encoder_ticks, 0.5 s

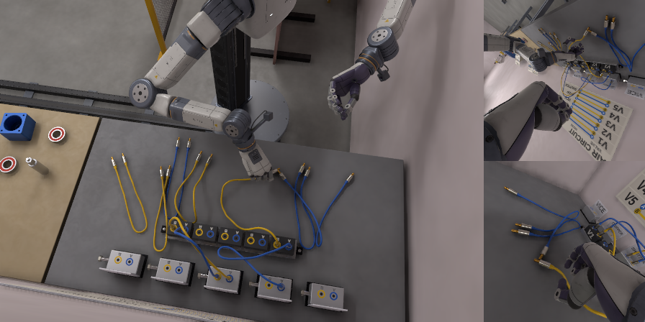R joints -29 55 23 127 38 -67 40, 414 -428 38, 5 4 -100, 96 -29 3, 11, tips 17 28 107, 18 65 108, 6 44 74, -10 40 66, -21 39 59. L joints 102 10 -99 86 -22 18 5, 539 -250 332, 54 -84 4, 72 48 50, 0, tips 14 -46 122, 22 -51 126, 4 -49 125, -13 -51 122, -28 -53 109. Torso joints 708. Base. Camera 658 -797 1184, -26 29 -92, 76 65 -1
1720,2678,2304,3497,2483,1288,2500,11,17,28,107,18,65,108,6,44,74,-10,40,66,-21,39,59,3203,2159,919,3031,1795,2250,2104,0,14,-46,122,22,-51,126,4,-49,125,-13,-51,122,-28,-53,109,708,0,0,2048

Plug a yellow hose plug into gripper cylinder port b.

1735,2671,2268,3413,2615,1427,2409,8,17,29,106,18,64,108,6,44,75,-10,40,67,-21,39,59,3203,2159,919,3031,1795,2250,2103,1,19,-68,111,19,-35,119,5,-44,122,-13,-52,122,-27,-53,109,708,0,0,2048
